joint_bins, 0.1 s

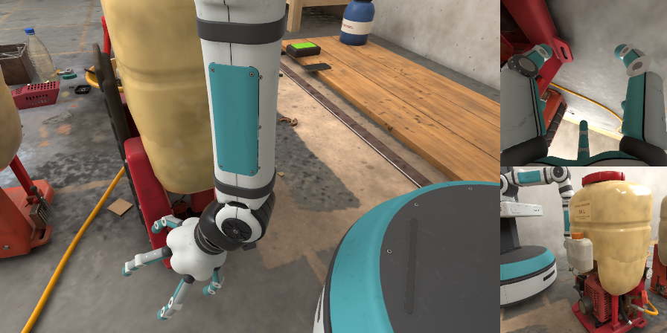R joints -11 78 104 2 -36 -72, 572 89 111, 55 8 -83, 12 98 17, 147, tips 0 -82 146, 78 -25 147, 48 66 147, -48 66 147, -77 -25 147. Torso joints 224. Camera 317 322 621, 32 -71 -63, -90 -43 3

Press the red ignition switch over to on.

128 128 128 128 128 128 237 128 128 128 128 128 128 128 128 128 128 128 128 128 128 128 128
